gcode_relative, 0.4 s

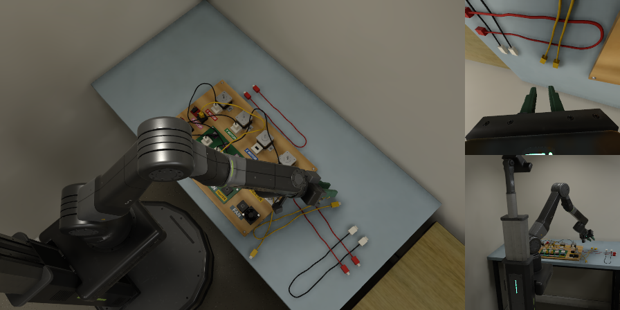R 603 -380 94, 63 -44 -64, 19 88 -43, 24. Base. Camera 230 -498 1237, 20 32 -93, 74 -67 -7

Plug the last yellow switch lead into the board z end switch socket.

G91 G1 X-2.8 Y-23.0 Z-26.7 A17.3 B-9.9 C-14.4 S23.9
